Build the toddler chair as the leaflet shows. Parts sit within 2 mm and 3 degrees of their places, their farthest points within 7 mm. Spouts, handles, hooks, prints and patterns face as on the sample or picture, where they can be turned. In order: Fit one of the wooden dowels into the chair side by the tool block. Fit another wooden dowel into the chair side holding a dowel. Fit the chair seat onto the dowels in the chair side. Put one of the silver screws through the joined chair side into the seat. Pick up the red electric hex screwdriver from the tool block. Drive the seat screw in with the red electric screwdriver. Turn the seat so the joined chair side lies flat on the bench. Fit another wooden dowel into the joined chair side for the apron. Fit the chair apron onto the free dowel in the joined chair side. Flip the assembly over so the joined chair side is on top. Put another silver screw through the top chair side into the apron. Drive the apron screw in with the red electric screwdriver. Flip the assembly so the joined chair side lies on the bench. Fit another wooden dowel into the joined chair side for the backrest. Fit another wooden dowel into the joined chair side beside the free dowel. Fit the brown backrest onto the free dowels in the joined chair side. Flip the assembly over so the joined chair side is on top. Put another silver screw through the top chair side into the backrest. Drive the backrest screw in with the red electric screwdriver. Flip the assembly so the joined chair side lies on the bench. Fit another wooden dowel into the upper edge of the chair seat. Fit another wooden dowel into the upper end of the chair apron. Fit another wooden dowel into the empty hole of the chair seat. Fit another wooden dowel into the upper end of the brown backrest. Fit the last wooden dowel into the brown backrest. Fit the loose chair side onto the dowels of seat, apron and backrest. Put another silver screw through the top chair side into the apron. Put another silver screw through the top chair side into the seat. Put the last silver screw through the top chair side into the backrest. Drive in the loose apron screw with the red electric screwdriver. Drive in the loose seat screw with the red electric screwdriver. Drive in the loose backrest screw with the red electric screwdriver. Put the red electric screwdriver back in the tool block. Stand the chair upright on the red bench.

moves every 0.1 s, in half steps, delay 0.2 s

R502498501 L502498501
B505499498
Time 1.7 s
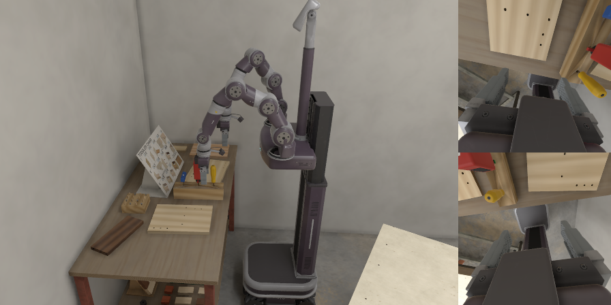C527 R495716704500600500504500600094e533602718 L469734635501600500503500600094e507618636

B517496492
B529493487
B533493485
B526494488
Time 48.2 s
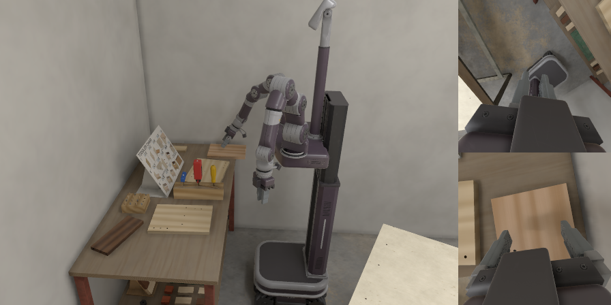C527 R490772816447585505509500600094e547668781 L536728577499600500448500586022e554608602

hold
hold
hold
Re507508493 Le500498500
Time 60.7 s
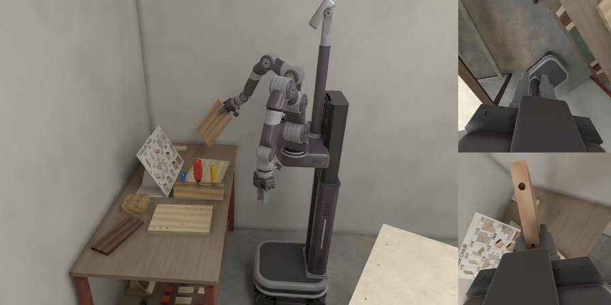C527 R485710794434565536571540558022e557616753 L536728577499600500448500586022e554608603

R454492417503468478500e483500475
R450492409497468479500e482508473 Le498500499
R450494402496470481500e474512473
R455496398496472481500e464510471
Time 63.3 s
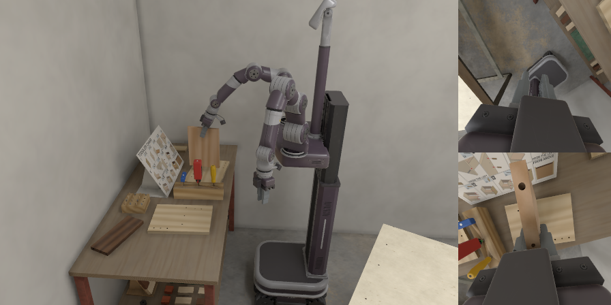C527 R461724740466594508521500598022e534625734 L536729577499600500448500586022e554608603

R503500502
hold
hold
hold
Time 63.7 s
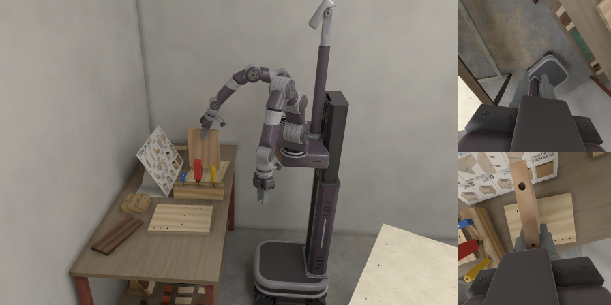C527 R460726740466594508521500598022e533627734 L536729577499600500448500586022e554608603

hold
hold
R505494503
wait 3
R503494499499498502500
R503496499
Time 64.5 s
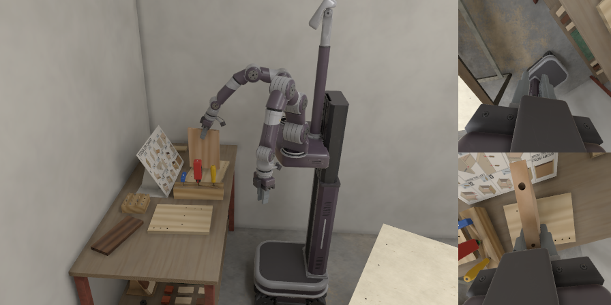C527 R461726741466594508521500598022e533626734 L536729577499600500448500586022e554608603

hold
R502496501498500499500
hold
R502494501499500502500
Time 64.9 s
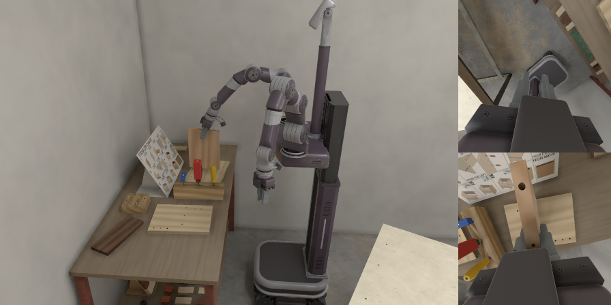C527 R461726740466594507520500598022e533626734 L536729577499600500448500586022e554608603

hold
R504494501
hold
R503496499
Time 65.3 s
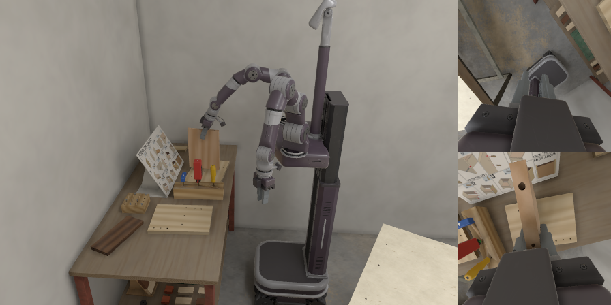C527 R460726740466594506520501598022e533627735 L536729577499600500448500586022e554608603

R502498501
R503500502502502501500
R504502501
R504504501
R504504501
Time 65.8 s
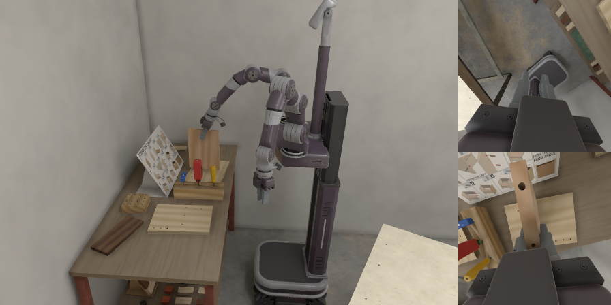C527 R460727740466594507521501598022e532627735 L536729577499600500448500586022e554608602

R502504501
R502502501
R504500501500500500500
hold
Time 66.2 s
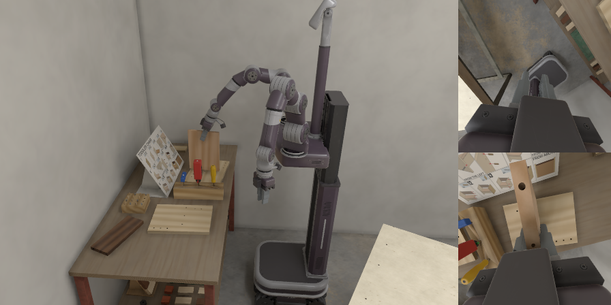C527 R461729740465594507521501598022e532628734 L536729577499600500448500586022e554608603

hold
hold
R502500501
R502502501
R502506501
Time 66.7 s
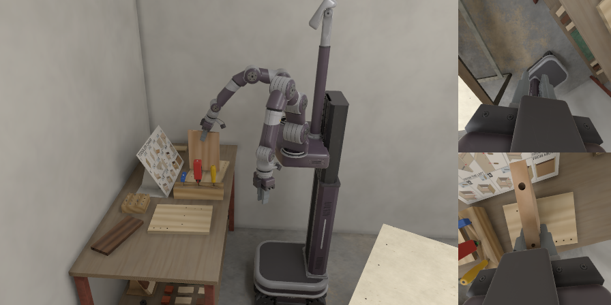C527 R461729740465594507521500598022e532628734 L536729577499600500448500586022e554608602

R502508501
R502512501
R501514503
R501516503
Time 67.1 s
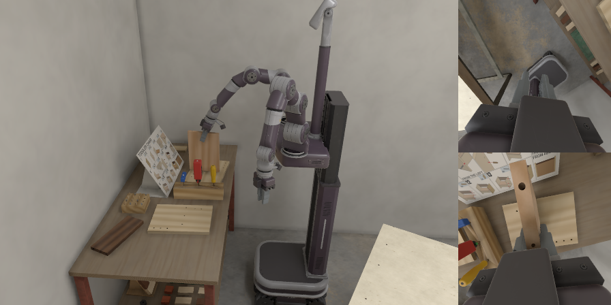C527 R460731740466594507521500598022e531629734 L536729577499600500448500586022e554608602

R501516503
R501516503
hold
R501514503
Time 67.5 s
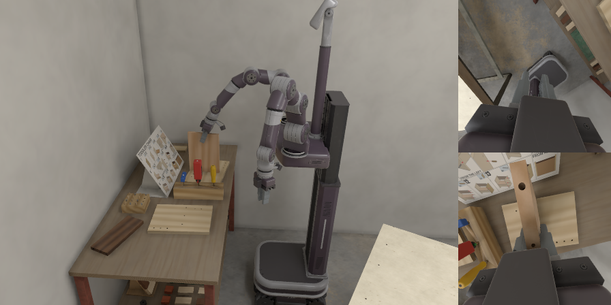C527 R460732740466594507521500598022e530630735 L537729577499600500448500586022e554608602

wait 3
R501514503
hold
R501518503
R501520503
R501520503
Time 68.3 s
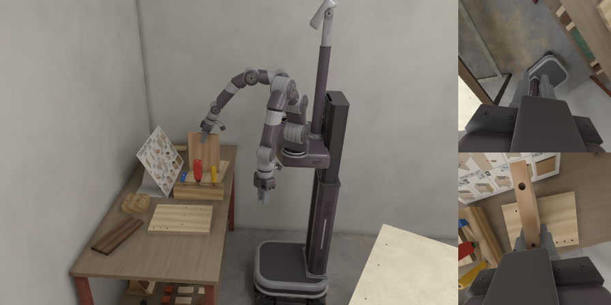C527 R460732740466594507521500598022e530631735 L537729577499600500448500586022e554608602

R501522503
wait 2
R501518503
R501514503
R503508502
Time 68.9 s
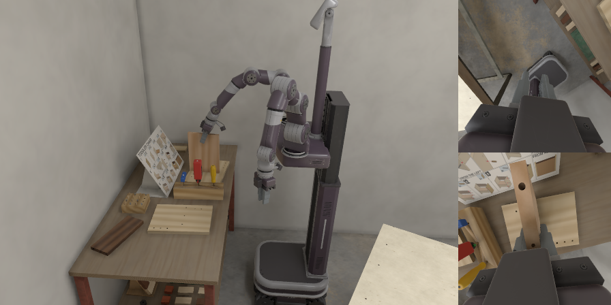C527 R460733740465593507521500598022e530631735 L537729577499600500448500586022e554608602

R503502502
R503496502500500500500
R503494502
hold
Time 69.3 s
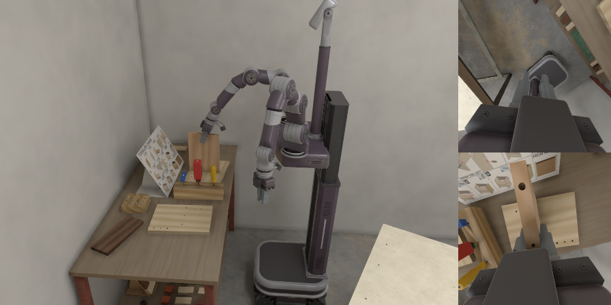C527 R460733740465593507521500598022e530631734 L536729577500600500448500586022e554608603

hold
R503496502500500500528
hold
hold
hold
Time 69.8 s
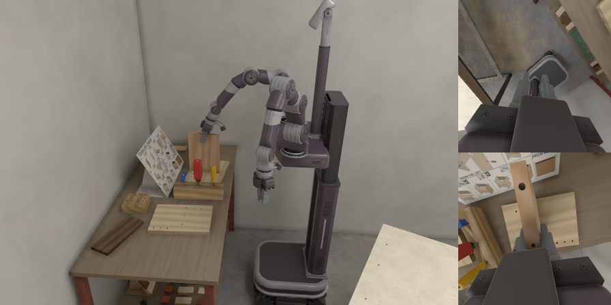C527 R460732740465593507521500598037e530630734 L536728577499600500448500586022e554608603

hold
hold
hold
R506490499
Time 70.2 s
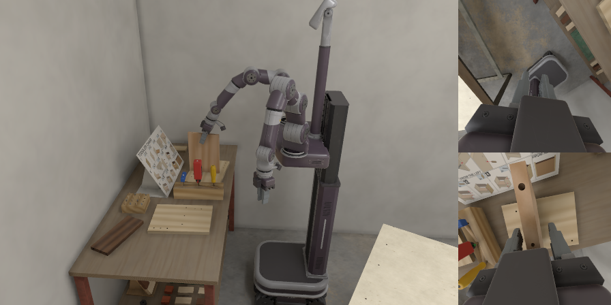C527 R460732740465593507521500598050e530630734 L536729577499600500448500586022e554608603

R510480499
R516464498
R521450497
R525436495
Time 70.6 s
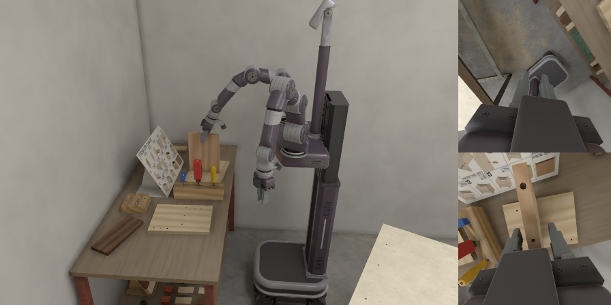C527 R462729740465593507521500598050e532629734 L536729577499600500448500586022e554608603

R528430494
R527432496
R522442496
R517458497
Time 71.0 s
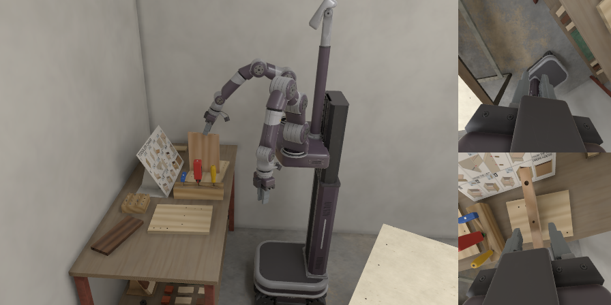C527 R467716739465593507521500598050e540619733 L536729577499600500448500586022e554608602

R511474498
R504488501
R503496502
hold
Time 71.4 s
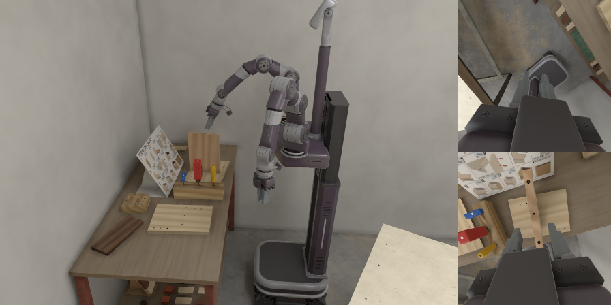C527 R470708738465593507521500598050e546614733 L536729577499600500448500586022e554608602

hold
R502498501 B501500499
B506503490
B517508473
B528513456
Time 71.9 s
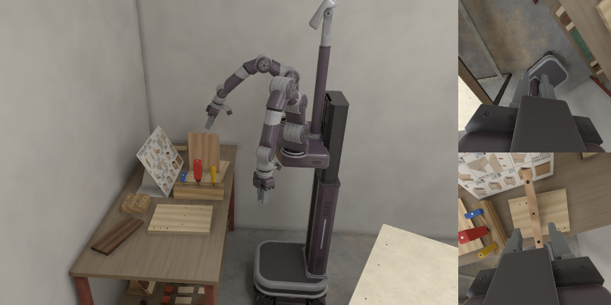C527 R470708738465593507521500598050e546613733 L536728577499600500449500586022e554608603

B536516445
B538518441
B536517445
B528513456
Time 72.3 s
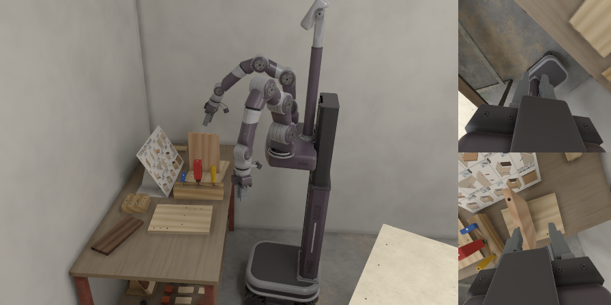C527 R465708751466593512535500594050e541614735 L508729583499600500461500592022e533608605

B518508472
hold
hold
hold
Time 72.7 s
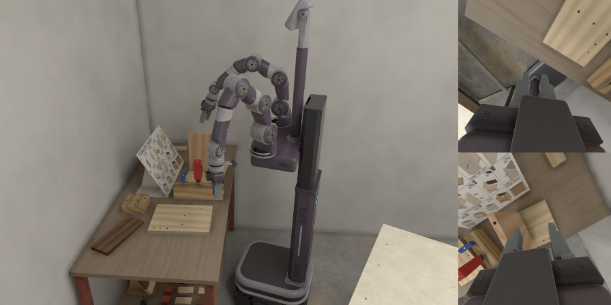C527 R462708763469594516545500589050e535613738 L485729590500600500472500596022e510608610

hold
hold
hold
hold
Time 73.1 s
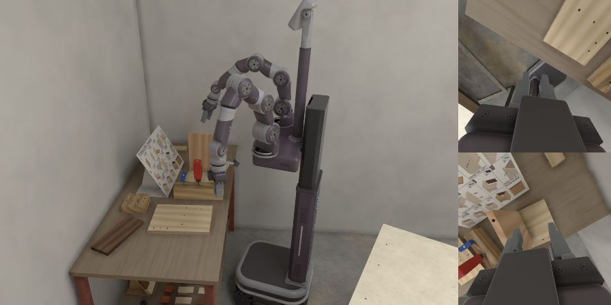C527 R463707762468593516545500589050e535613738 L487728589499600500472500596022e510608610

hold
L494502506499502502500
L477506513499502504500
L452514526500504507500
